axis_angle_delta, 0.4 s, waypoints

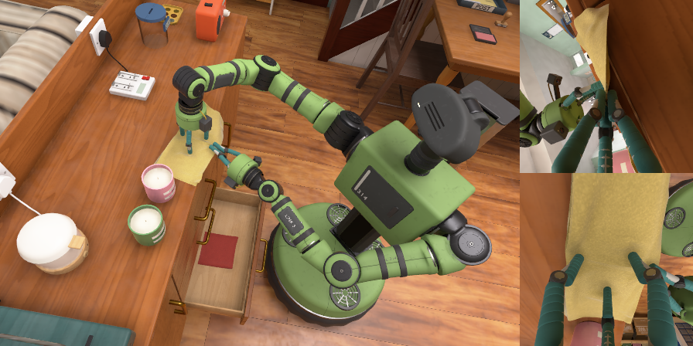R 428 -477 597, 0 0 -100, -98 21 0, 71. L 384 -425 588, 21 -98 -5, -1 5 -100, 5. Camera 713 75 1383, -41 -37 -83, -79 59 13

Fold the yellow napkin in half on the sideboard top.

right position: 1.7 -3.8 2.7; rotation: 0.71 -0.34 0.61 0.3; gripper: 5.7
left position: 0.0 0.0 -0.2; rotation: 0.87 0.49 -0.11 0.3; gripper: 0.0
